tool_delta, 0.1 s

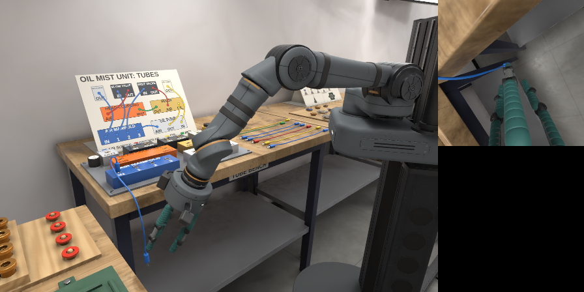R -147 470 615, -44 89 8, 60 23 77, 55. Base. Camera 1184, 0 33 94, 100 0 0

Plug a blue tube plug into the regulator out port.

R504505536499500499500
